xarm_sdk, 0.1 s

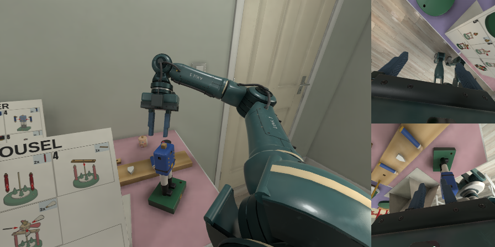R 394 -322 192, -19 37 -91, -85 -52 -4, 36. L 429 307 278, 0 0 -100, 0 -100 0, 110. Base. Head -52 25. Camera 86 -72 404, 56 -71 -42, -78 -62 0
right.set_servo_cartesian([394.4, -322.4, 192.3, -177.8, 24.6, -57.6])
right.set_gripper_position(276)
left.set_servo_cartesian([429.0, 307.0, 278.2, -180.0, 0.0, 0.0])
left.set_gripper_position(850)
base.move(0.0, 0.0, 0.0)
head.move(-51.7, 24.9)

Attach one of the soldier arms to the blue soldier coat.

right.set_servo_cartesian([428.9, -329.5, 161.4, -177.2, 24.1, -48.4])
left.set_servo_cartesian([429.1, 307.0, 278.1, -180.0, 0.0, 0.0])
